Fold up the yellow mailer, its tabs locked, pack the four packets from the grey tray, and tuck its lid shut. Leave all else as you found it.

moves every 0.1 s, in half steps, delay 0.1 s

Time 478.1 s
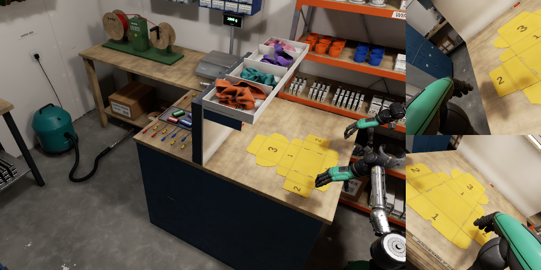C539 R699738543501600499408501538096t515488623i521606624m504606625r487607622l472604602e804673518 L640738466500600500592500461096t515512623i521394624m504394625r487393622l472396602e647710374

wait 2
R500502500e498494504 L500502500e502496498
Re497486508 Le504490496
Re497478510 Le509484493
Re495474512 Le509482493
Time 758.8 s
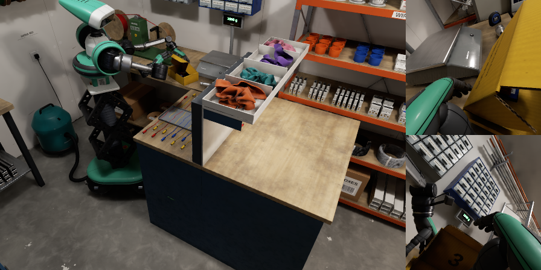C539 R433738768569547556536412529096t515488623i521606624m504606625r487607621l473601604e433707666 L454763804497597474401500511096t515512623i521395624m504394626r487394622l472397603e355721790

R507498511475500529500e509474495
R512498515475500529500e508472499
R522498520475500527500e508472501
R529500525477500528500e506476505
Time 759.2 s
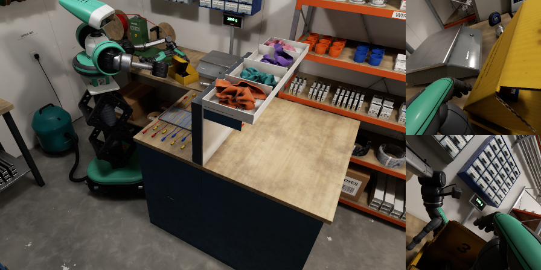C539 R435739771556570545554428544096t515488623i521606624m504606625r487607621l473601604e434701665 L454763804497597474401500511096t515512623i521395624m504394626r487394622l472397603e355721790

R533500528479500526500e505476511
R531498526482500522500
R524498521486500517500
R517498514493500511500
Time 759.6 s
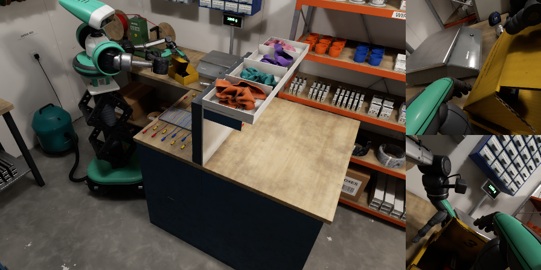C539 R441739776543583535564445553096t515488623i521606624m504606625r487607621l473601604e435697667 L454763804497597474401500511096t515512623i521395624m504394626r487394622l472397603e355721790

hold
hold
R500500500500500500500
R500500500
hold
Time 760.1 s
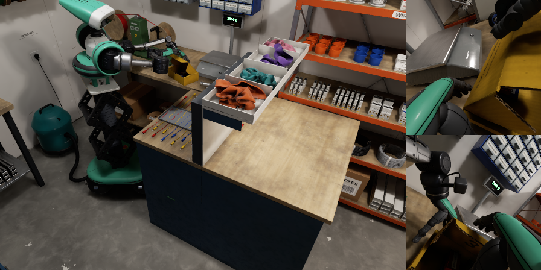C539 R442739777541585534566447553096t515488623i521606624m504606625r487607621l473601604e435697668 L454763804497597474401500511096t515512623i521395624m504394626r487394622l472397603e355721790

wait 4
R498500498
hold
hold
R504496504493500507500 L498498498
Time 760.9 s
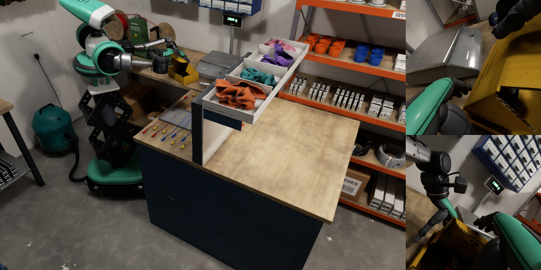C539 R442739777541585534566447553096t515488623i521606624m504606625r487607621l473602604e435697667 L454763804497597474401500511096t515512623i521395624m504394626r487394622l472397603e355721790

R507494509484500516500 L496498498500498500500
R513492513475500529500 L492500495500496500500
R516490518466500539500e499460528 L488500495500494500500
R514490520465500541500 L490500495
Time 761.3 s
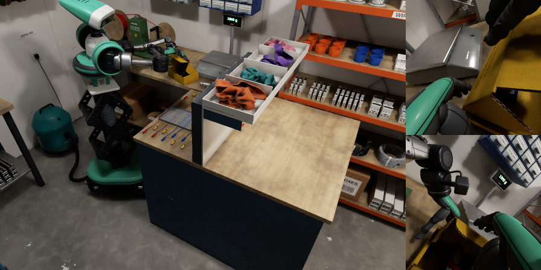C539 R443739778527594521573466559096t515488623i521606624m504606625r487607621l472602604e435692672 L453763803498597474400500509096t515512623i521395624m504394626r487394622l472397603e353724790

R512496517470500537500 L494500497500496500500
R509510511481500524500
R505518507493500509500
R502526502502500498500
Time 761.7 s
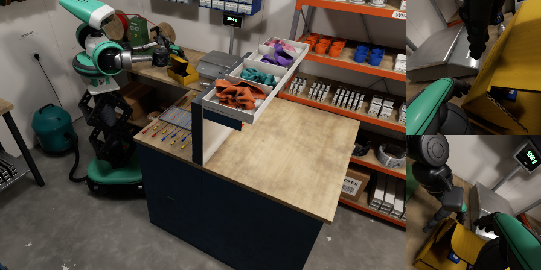C539 R445739781506600504577493564096t515488623i521606624m504606625r487607621l472602603e434689678 L452763803499597474400500507096t515512623i521394624m504394626r487394622l472397603e351725790

R502528500507500491500
R502528500509500491500
R502530502507500493500
R504524502
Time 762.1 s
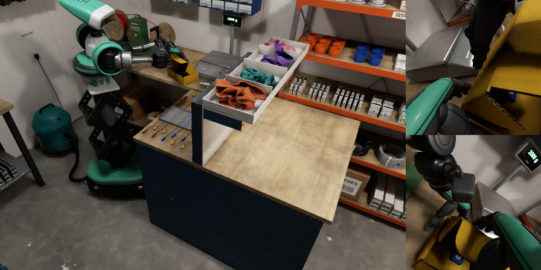C539 R445745781510599508576487563096t515487623i521606624m504606625r487607621l472602603e433693677 L452763803499597474400500507096t515512623i521394624m504394626r487394622l472397603e351725790

R504516504502500498500 L500500500
R504510502t500502501
hold
hold
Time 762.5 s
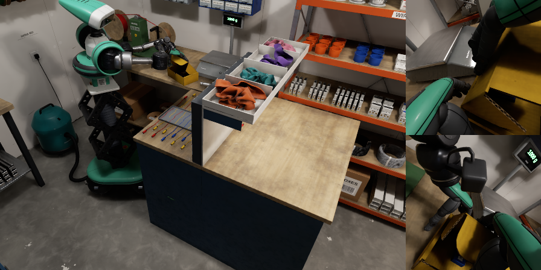C539 R446748782512599510576485563096t515486622i521606624m504607625r487607621l472603603e433694677 L452763803499597474400500507096t515512623i520393624m504394626r487394622l472397603e351725790

Rt500504501
Li501502501
Rt501505501m500498500
Rt501505502i499497501m499497500 Li502502501
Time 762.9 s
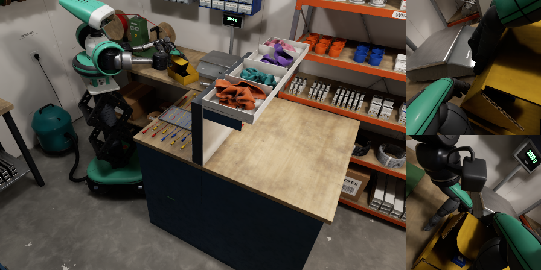C539 R446748782512599510576484563096t515486622i521608623m504609625r487607621l472603603e433694677 L452763803499597474400500507096t515512623i520393624m504394626r487394622l472397603e351725790

Rt501511504i499494502m500495501r500496501l500498501
Rt500511503i500493502r500493501 Li502503501
R500504500500500500500t499508502i500494502m500495501
R500506500503500494500r500499500e500498498
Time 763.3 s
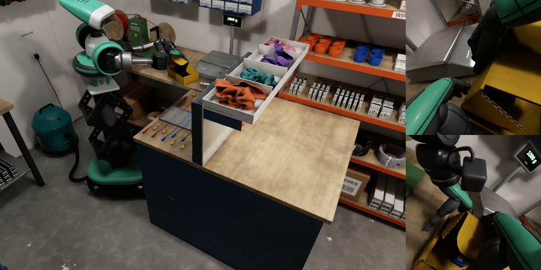C539 R446748782512599510576484563096t515493625i521606624m504607625r487604621l473599605e433695677 L452763803499597474400500507096t515512623i521395624m504394626r487394622l472397603e351725790

R502510500507500491500r500499500e501502494
R504512502511500487500e501510494 Li500501500
R504512502511500487500
R504512502511500487500r500498500l499501500
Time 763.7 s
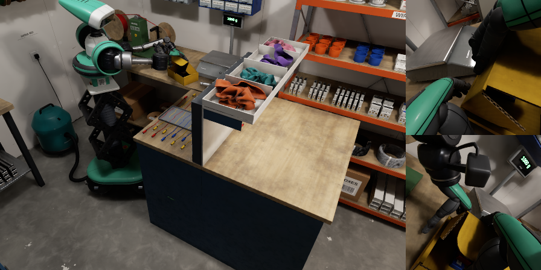C539 R447749783519597516574475562094t515494625i521603625m504604626r487603621l473599605e433695676 L452763803499597474400500507096t515512623i522395624m504394626r487394622l472397603e351725790

R506510503512500485500m500501500 Li501500500
R508512503512500485500t501504501m500501500
R508510505514500485500r500498500l500501500
R508508505513502487500i500501500l500501499
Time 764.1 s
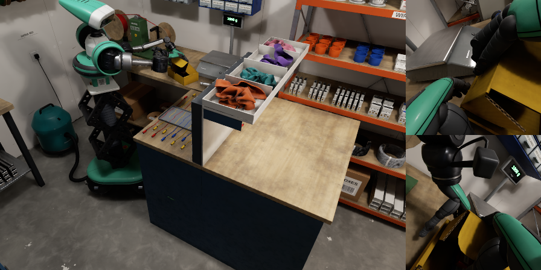C539 R448751783529593524571462560092t515496625i521601626m504604626r487602621l472600605e433699674 L452763803499597474400500507096t515512623i521394624m504394626r487394622l472397603e351725790

R506508503511502487500 Li500502501
R508508503511500487500 Li500504501
R508508505511500487500l500501500e496512500 Li501507502
R508506505514500485500e496510502 Li501507502
